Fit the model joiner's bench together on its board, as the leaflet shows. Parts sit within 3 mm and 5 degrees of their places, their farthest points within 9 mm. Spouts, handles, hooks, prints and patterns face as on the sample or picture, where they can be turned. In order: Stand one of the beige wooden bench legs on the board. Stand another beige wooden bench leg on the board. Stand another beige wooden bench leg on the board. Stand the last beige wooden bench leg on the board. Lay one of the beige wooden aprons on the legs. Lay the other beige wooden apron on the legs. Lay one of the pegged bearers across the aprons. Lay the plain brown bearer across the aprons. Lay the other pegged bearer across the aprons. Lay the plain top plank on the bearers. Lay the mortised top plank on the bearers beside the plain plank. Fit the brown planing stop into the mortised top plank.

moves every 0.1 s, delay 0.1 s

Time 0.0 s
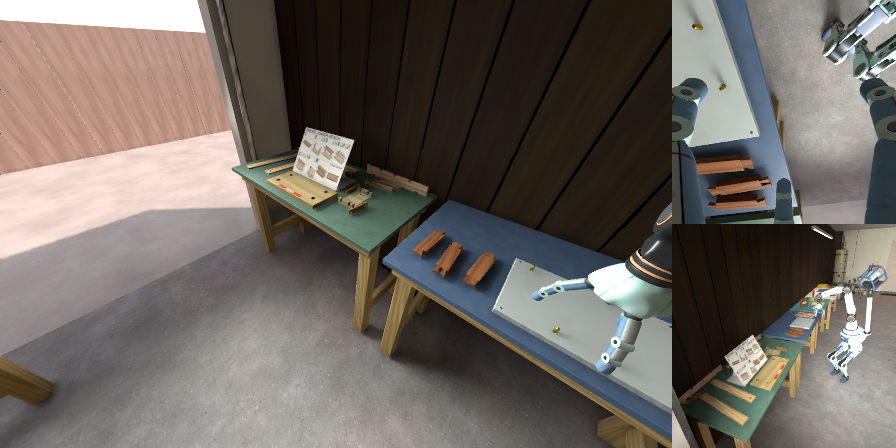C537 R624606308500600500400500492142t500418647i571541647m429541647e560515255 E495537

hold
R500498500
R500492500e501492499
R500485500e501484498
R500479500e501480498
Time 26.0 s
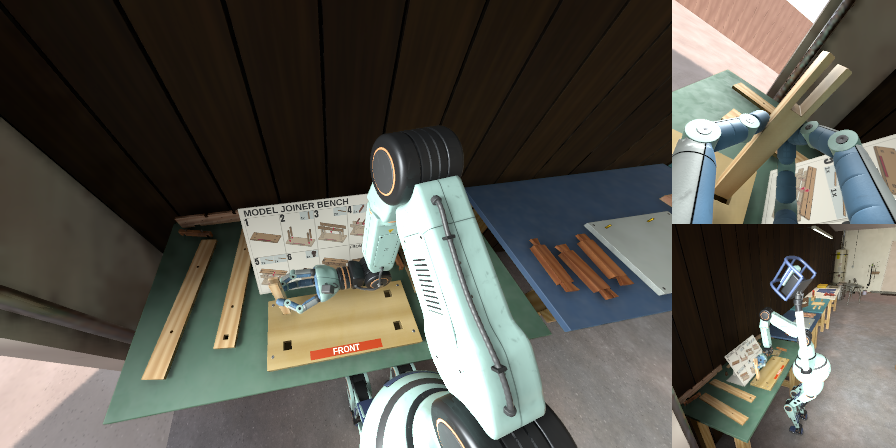C552 R464641305402500478478491597013t500477646i502509642m492508641e527553318 E490552

hold
hold
hold
R497500501502501501500
R495501501504501501500
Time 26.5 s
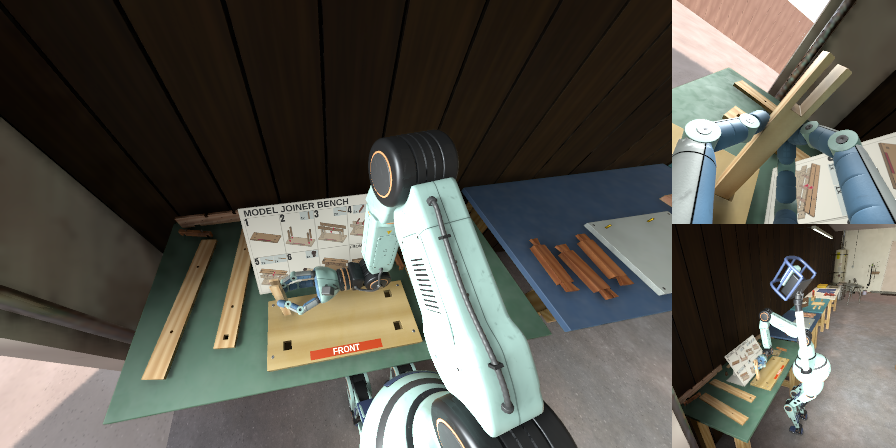C552 R464642305402500478478490597013t500477646i502509642m492508641e526554319 E490552

hold
R499502500
R500503500
R500504500
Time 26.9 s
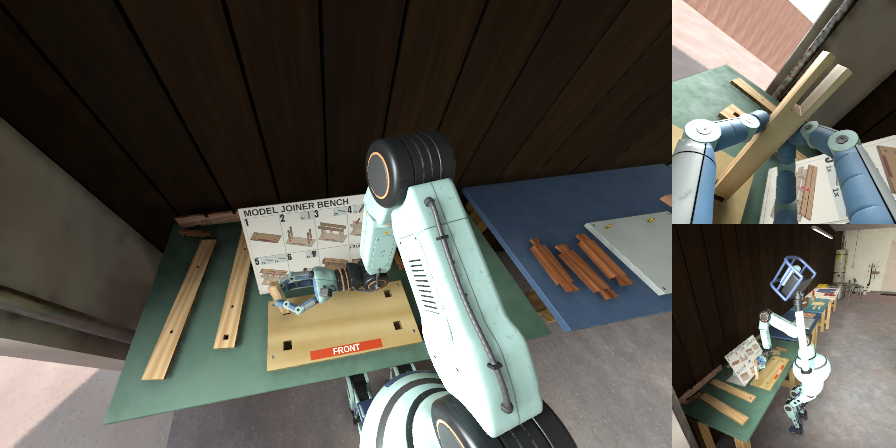C552 R463642305402500479479487597013t500477646i502509642m492508641e525555319 E490552

R500505500
R500505500
R500505500
R500505500
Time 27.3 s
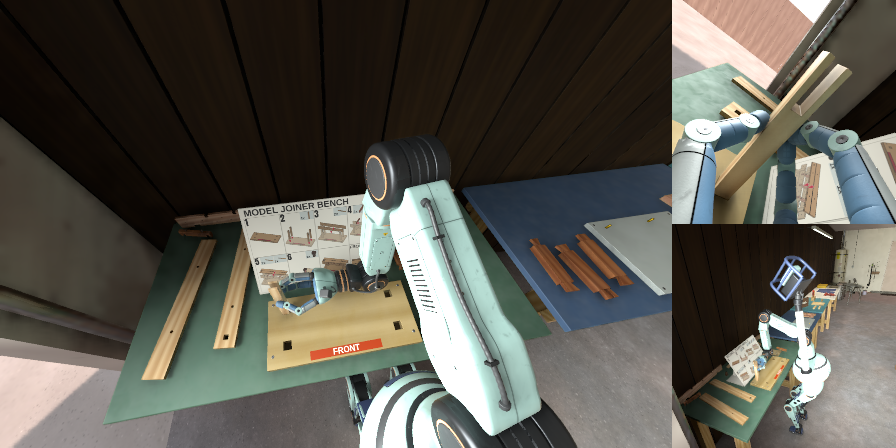C552 R463645305402500479479487597013t500477646i502509642m492508641e525557320 E490552

hold
hold
hold
R500503500
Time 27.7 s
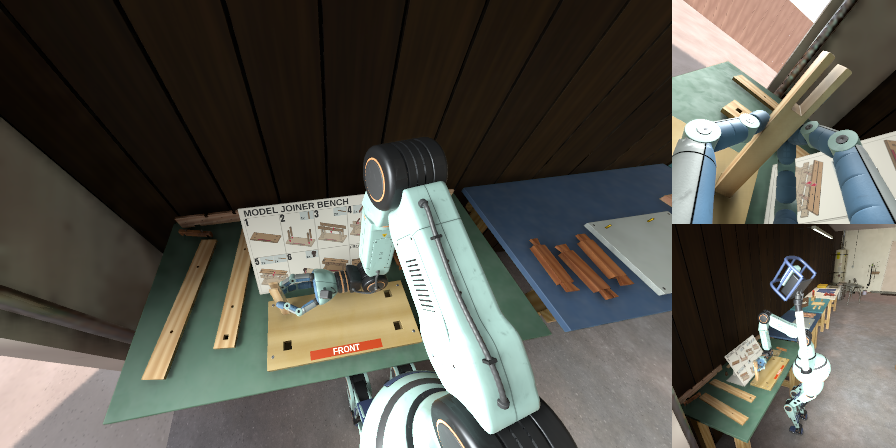C552 R463646305402500479479487597013t500477646i502509642m492508641e525558320 E490552

R499505500501500501500
R499506500
R500506500500500500500
R500507500
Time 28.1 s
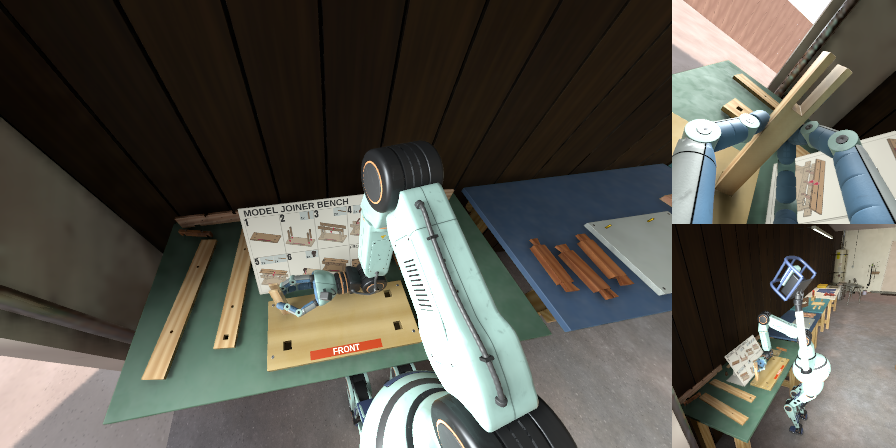C552 R463647305402500479479486597013t500477646i502509642m492508641e524560321 E490552

R500507500
hold
Ri478480478
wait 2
R500501500500500500500
R499500501t500522490i482485485m515488489
R499500501t500508497i494494496m506496497
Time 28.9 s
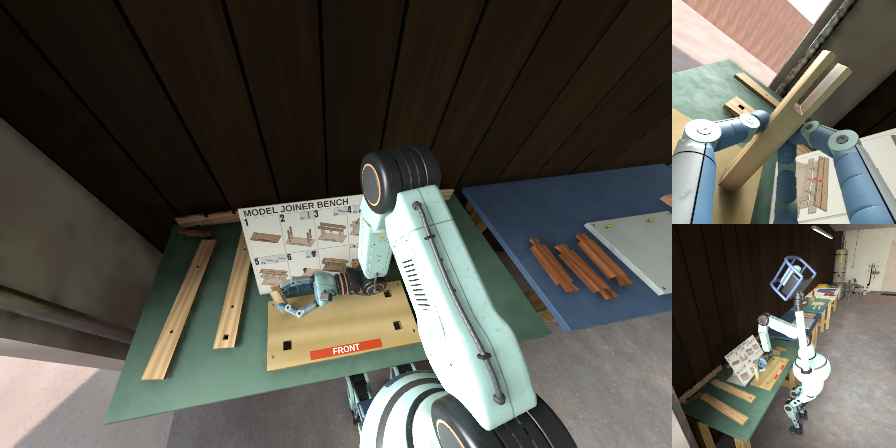C552 R463649305402499479479487597013t500477646i502509643m492508641e524562322 E490552

Rt500499500i501500500m500501500
R500500500t500497500i503501500m498502500
Rt500496500i504502500m496503500
Rt500490500i518507502m488505503
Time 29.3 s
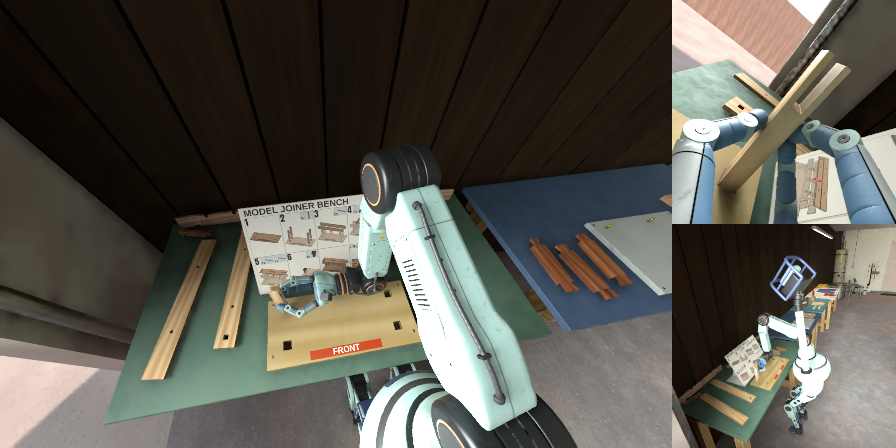C552 R463649305402499479479487597018t500473646i505510643m490509642e524562322 E490552

Rt500490500i521508503m486505504
Rt500495500i518505503m487505504
Rt500502500m492503502
Rm495502501
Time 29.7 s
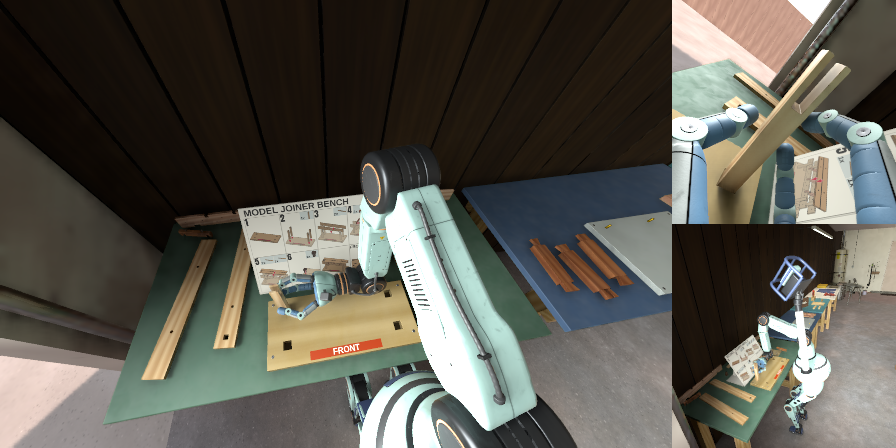C552 R463649305402499479479487597045t500465646i524516646m477514645e524562322 E490552

Rt500503500i502499500m497501501
hold
hold
R509500502
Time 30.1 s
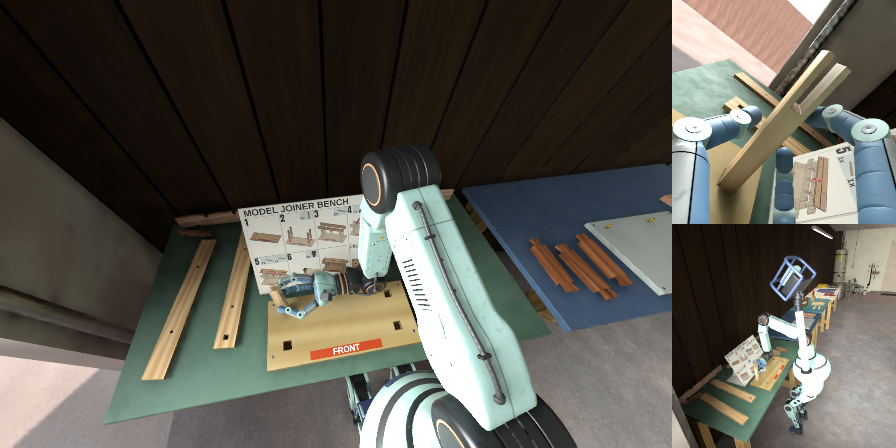C552 R463649305402499479479487597046t500468646i526515646m473516647e524562322 E490552

R518499504t500504500i498499500m502498500
R526495508t500507498i491495497m509495497
R531490512499500498500t500503500i498499500m502498500
R534482516499500495500t500508497i489494496m511494496
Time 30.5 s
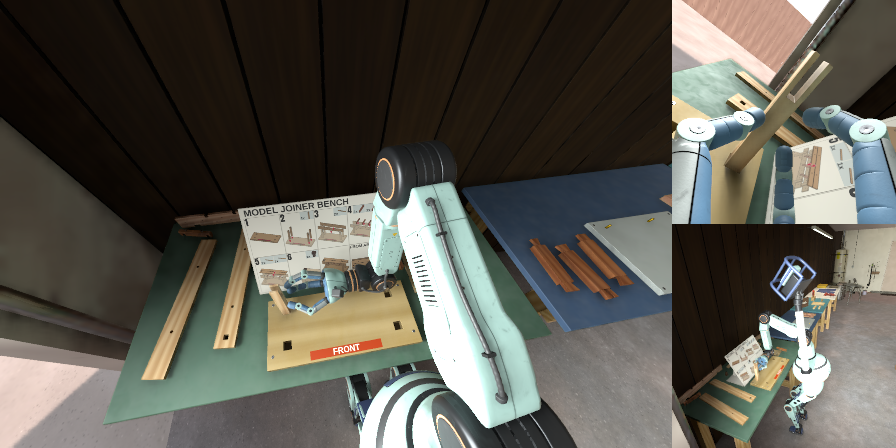C552 R473647309402501479479487597035t500473645i521513645m478513645e534559323 E490552

R536474520499499493500t500499501i503501501m497501501
R538469522499499492500t500498501m497502501
R538468523500499490500
R538467524500499489500
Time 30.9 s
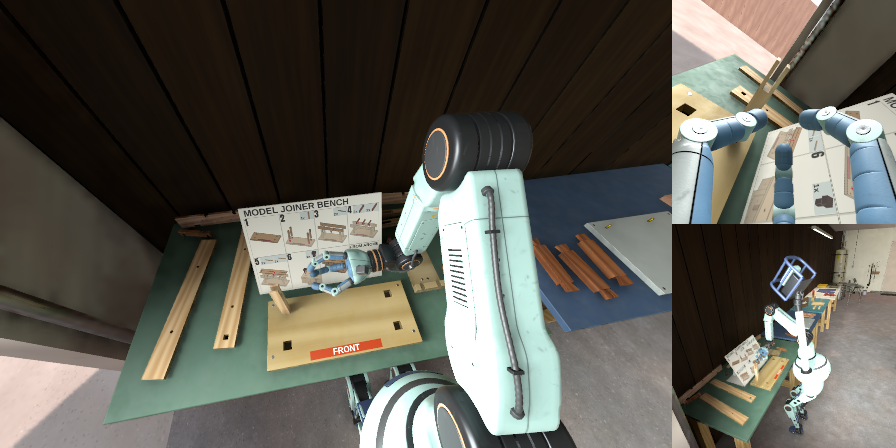C552 R488636316403510478478491597037t500473646i523513646m477513646e545546317 E490552

R538468525500499489500i501501501
R540469526500499488500
R540472526500499488500
R541476528500499487500
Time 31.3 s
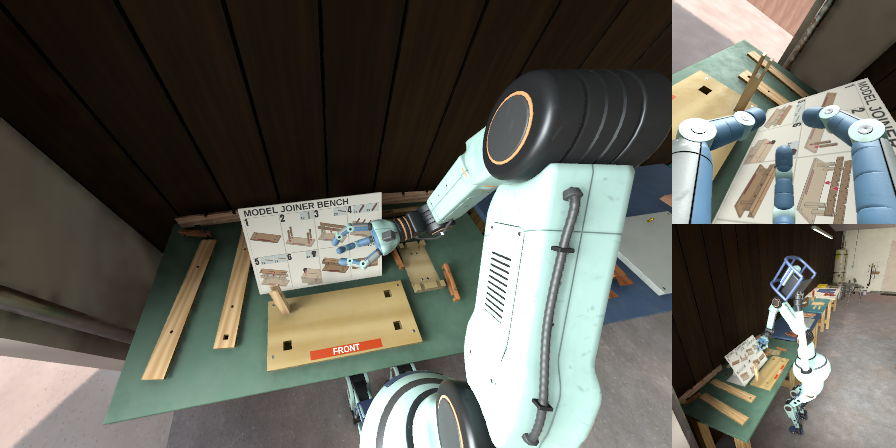C552 R505623327407528477475495597040t500472646i524514647m476514646e554530303 E490552

R541480529500499487500
R542485530500500487500
R543489532501500486500
R542494532501499486500
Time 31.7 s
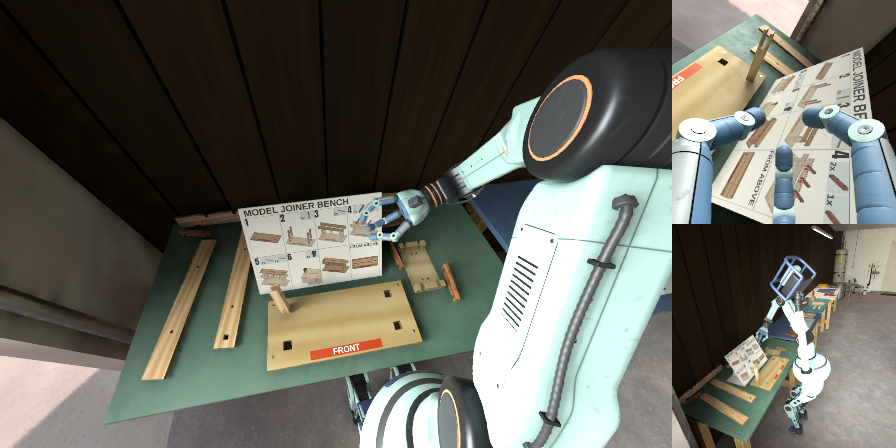C552 R524615340414546477474500597040t500472646i524514647m476514646e559524296 E490552

R542499533501500485500
R541506536501500485500
R538511537501500485500
R534516539502500484500
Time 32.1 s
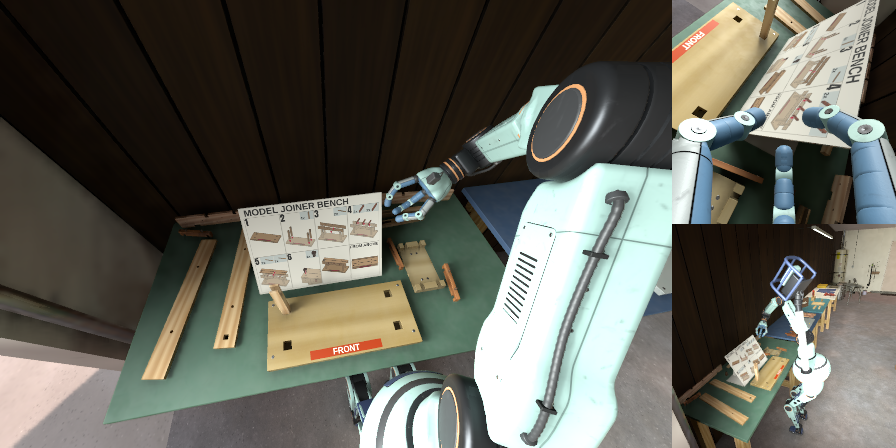C552 R546617356429567477474506596040t500472646i524514647m476514646e564529301 E490552

R529521541502500484500
R524527542502500484500
R519531542503500483500
R514533541503501483500
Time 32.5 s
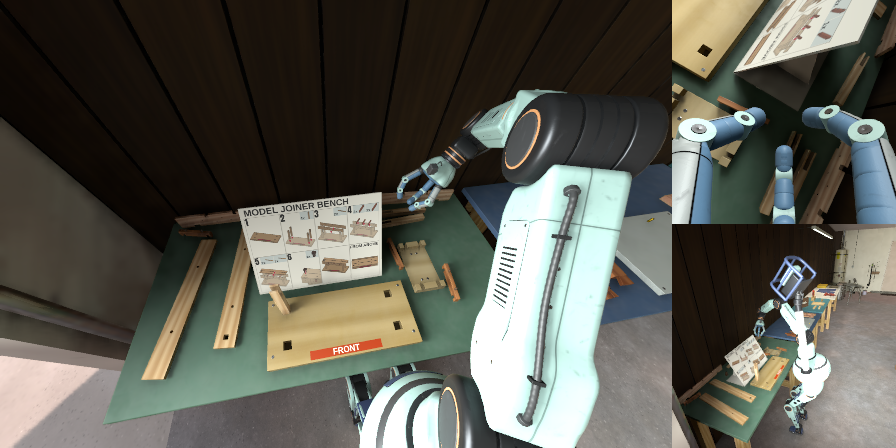C552 R558628374448583479476509597040t500472646i524514647m476514646e566540311 E490552

R509536541503501483500
R507538541503500483500
R505538540503500483500
R504537537504501484500
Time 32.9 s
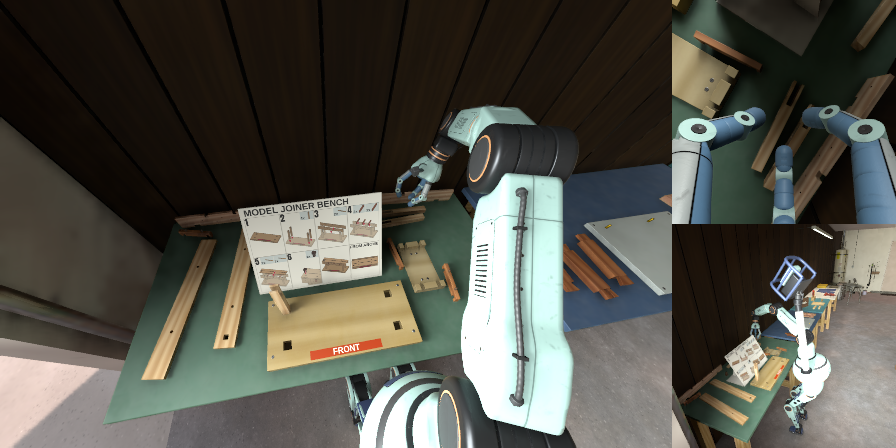C552 R563643391470594482480512597040t500472646i524514647m476514646e564556322 E490552

R503535534504501485500
R502531528503500487500
R501528522502500490500
R499525514502500494500
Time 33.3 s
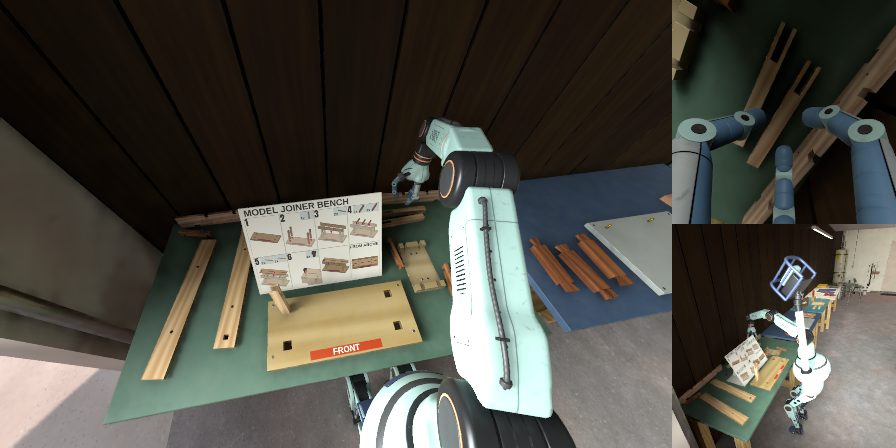C552 R566654403487598486483512598040t500472646i524514647m476514646e561568328 E490552

R499521506501500497500
R499512501
hold
R499501500501499500500
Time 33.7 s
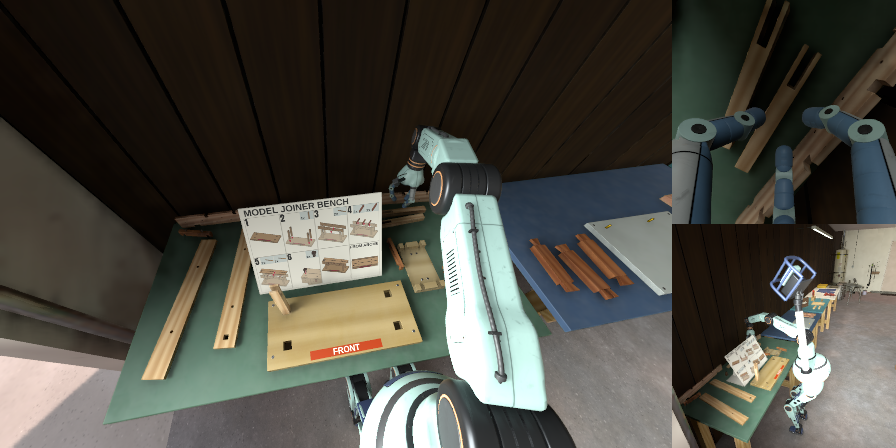C552 R566661405491599487484511598040t500472646i524514647m476514646e560576330 E490552

hold
hold
R500506499499500499500
R500512498
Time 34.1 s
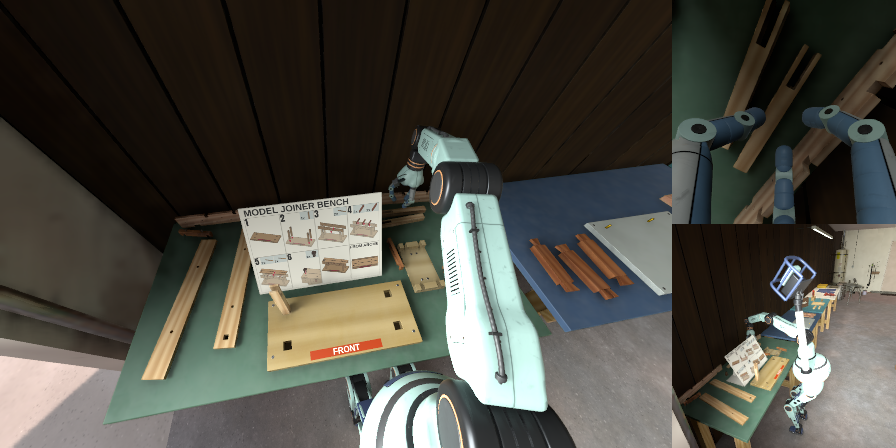C552 R566661406491599488483511598040t500472646i524514647m476514646e560575330 E490552

R500517497
R500519497499501499500
R500518498
R500515499499500500500
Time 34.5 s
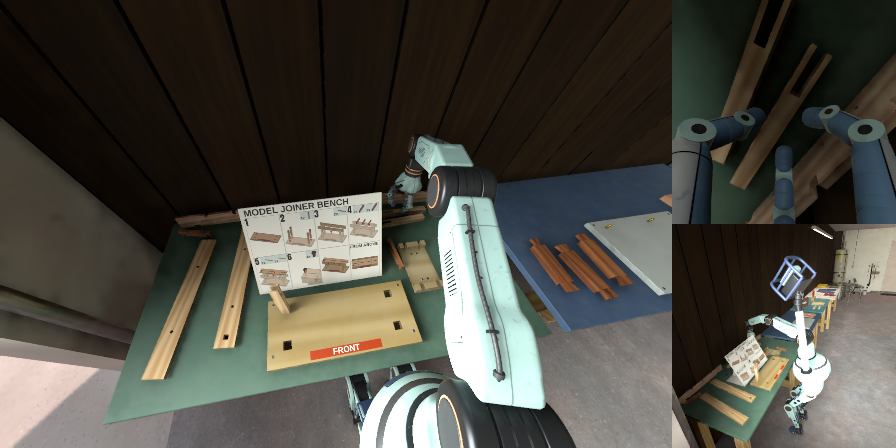C552 R566670404493599486484513598040t500472646i524514647m476514646e559579331 E490552

R500511499
R500508499
hold
hold
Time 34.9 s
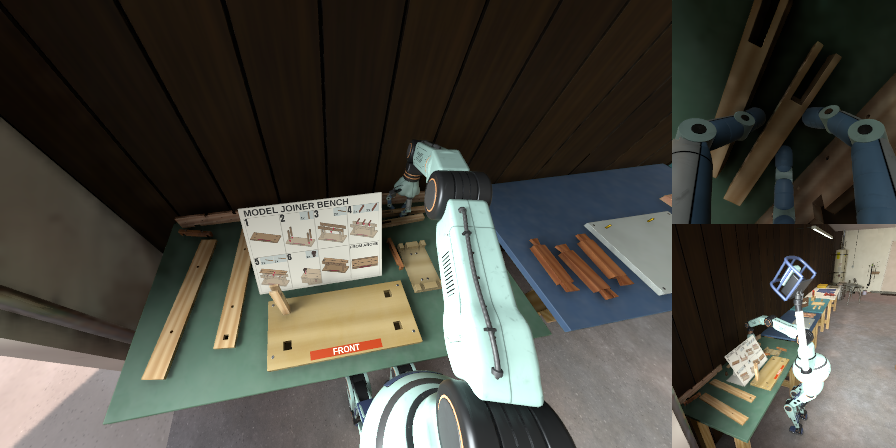C552 R566673404492599485484513598040t500472646i524514647m476514646e560582332 E490552

R500500500t500505500i496497500m504498500
hold
Rt500505500i495497500m504498500
Rt500505500i495498500m504498500
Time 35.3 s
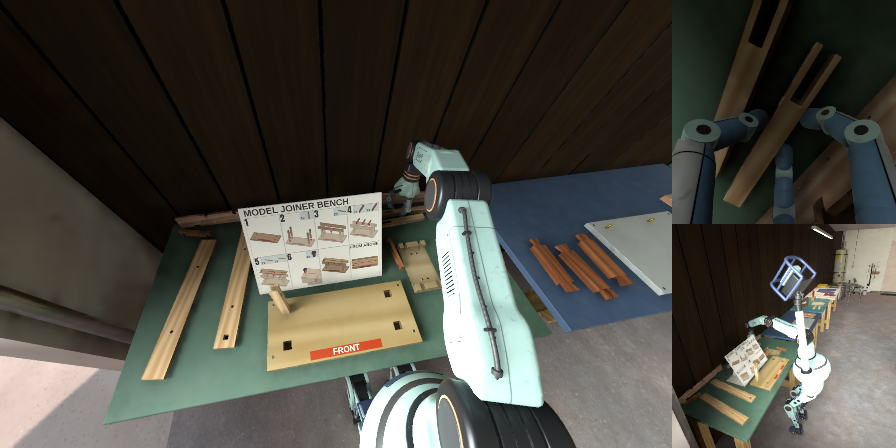C552 R566673404492599485484513598033t500476647i522512647m478513646e559582332 E490552

Rt500499500i499500500m504497500
Rt500499500m504497500
Rm505497500
Rm505497500
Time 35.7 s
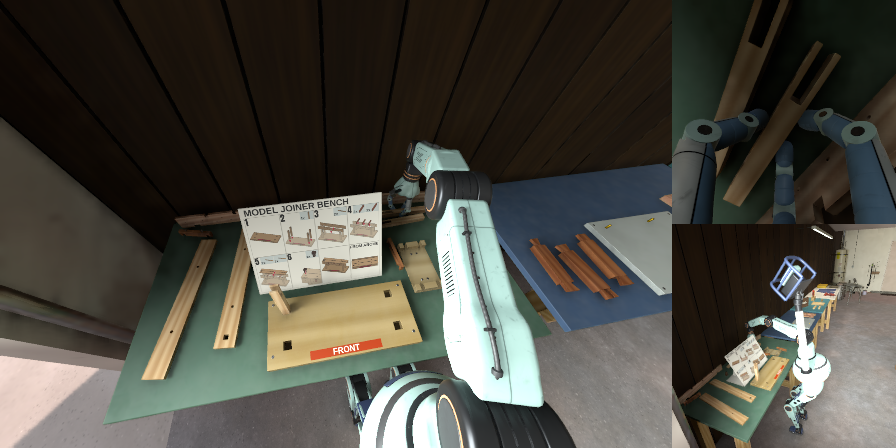C552 R566673404492599485484513598030t500475647i520512647m482511647e560581332 E490552

Rm505496500
Rm505496499
Rt500512496i487492494m513492493
Rt500523489i474485484m524485482
